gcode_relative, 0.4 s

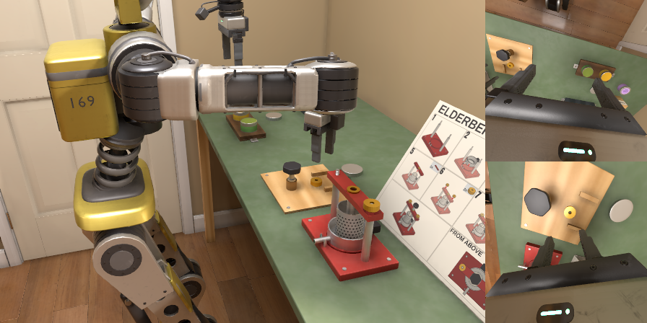R 462 -37 917, 0 0 -100, 85 53 0, 49. L 314 254 1095, 0 0 -100, 0 100 0, 110. Base. Camera 6 -936 1417, 24 85 -46, 96 -28 -3

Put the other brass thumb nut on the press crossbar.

T1 G91 G1 X2.3 Y21.4 Z-51.5 A0.0 B0.2 C9.7 S49.0
